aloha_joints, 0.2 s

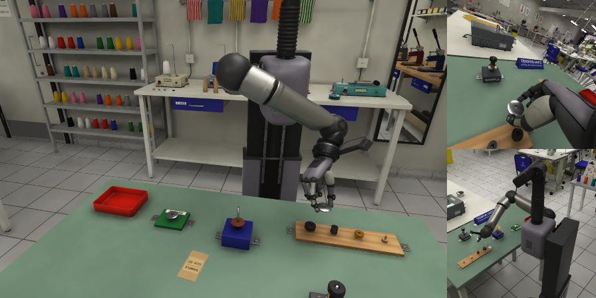R joints 106 8 62 108 61 91 -8, 488 48 113, 42 21 -88, 51 -86 4, 18, tips 13 18 104, 12 61 105, 6 37 60, -8 34 53. Torso joints 816. Base. Camera 1029 -160 501, -91 -5 -42, -5 100 0
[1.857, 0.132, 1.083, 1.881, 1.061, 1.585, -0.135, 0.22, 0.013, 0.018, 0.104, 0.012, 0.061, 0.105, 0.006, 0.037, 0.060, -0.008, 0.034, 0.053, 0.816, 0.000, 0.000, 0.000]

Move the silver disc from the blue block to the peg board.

[1.804, -0.031, 1.089, 1.736, 0.994, 1.472, -0.236, 0.04, 0.013, 0.022, 0.104, 0.013, 0.057, 0.105, 0.005, 0.037, 0.060, -0.008, 0.034, 0.053, 0.816, 0.000, 0.000, 0.000]
